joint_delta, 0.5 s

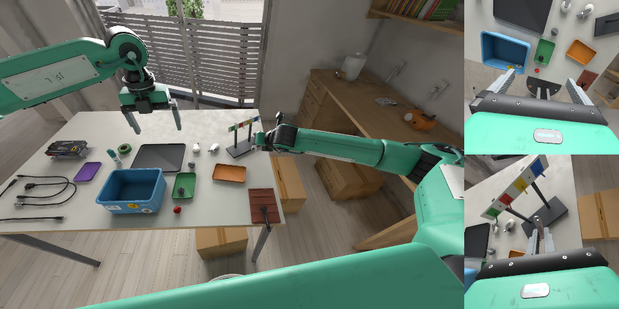R joints 67 53 -83 111 -145 53 -100, 665 -211 123, 69 20 -69, -1 -96 -28, 11. L joints 102 36 -87 101 -79 98 -114, 570 143 320, 0 0 -100, 0 -100 0, 110. Torso joints 648. Camera 134 -13 638, 67 -11 -73, -16 -99 0

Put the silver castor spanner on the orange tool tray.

R496452540511579630662489
